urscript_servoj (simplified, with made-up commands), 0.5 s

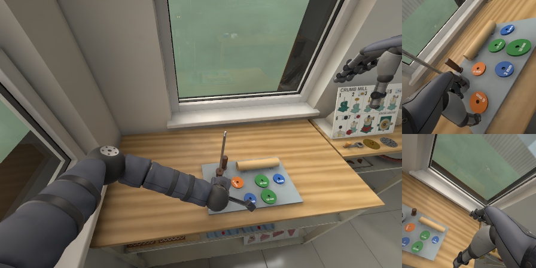R joints 89 75 -48 109 83 -98 30, 470 -390 526, 0 0 -100, 100 0 0, 96, tips 15 -12 123, 21 106 124, 4 106 125, -13 107 122, -28 104 102. L joints 70 2 -116 93 25 -66 98, 437 -109 61, 1 0 -100, -94 35 -1, 43, tips 15 -7 124, 15 -86 125, 6 -44 74, -10 -40 66, -21 -39 60. Torso joints 771. Base. Camera 132 -4 726, 71 -3 -70, -5 -100 0
right: servoj([1.5496, 1.3139, -0.8309, 1.9029, 1.4497, -1.7061, 0.5203])
right: rq_move(0)
right: set_thumb([0.015, -0.012, 0.123])
right: set_index([0.021, 0.106, 0.124])
right: set_middle([0.004, 0.106, 0.125])
right: set_ring([-0.013, 0.107, 0.122])
right: set_little([-0.028, 0.104, 0.102])
left: servoj([1.2140, 0.0405, -2.0268, 1.6269, 0.4298, -1.1452, 1.7125])
left: rq_move(140)
left: set_thumb([0.015, -0.007, 0.124])
left: set_index([0.015, -0.086, 0.125])
left: set_middle([0.006, -0.044, 0.074])
left: set_ring([-0.010, -0.040, 0.066])
left: set_little([-0.021, -0.039, 0.060])
set_torso([0.771])
set_base([0.000, 0.000, 0.0000])

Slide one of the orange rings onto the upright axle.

left: servoj([1.1858, 0.0367, -2.0347, 1.5904, 0.4062, -1.1227, 1.7117])
left: set_index([0.016, -0.087, 0.125])
left: set_middle([0.006, -0.044, 0.075])
left: set_ring([-0.010, -0.040, 0.067])
set_base([0.000, 0.000, 0.0006])
